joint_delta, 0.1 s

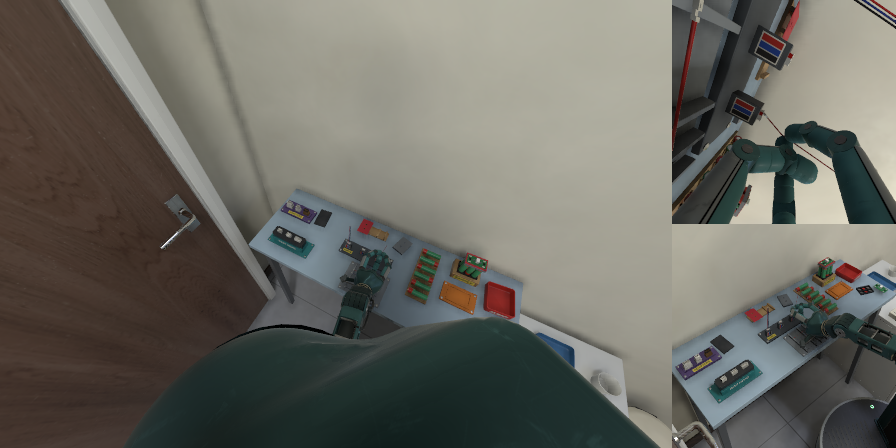R joints 54 -8 91 -8 -39 14, 324 -394 73, 45 -89 -10, 2 -10 99, 9, tips 0 22 118, 9 5 150, -6 3 150. Torso joints 720. Base. Head -35 55. Camera 89 -41 824, 47 -33 -82, -57 -82 0

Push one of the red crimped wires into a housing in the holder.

R502497503502500498491t500500500i498499499m503498499 B500500500
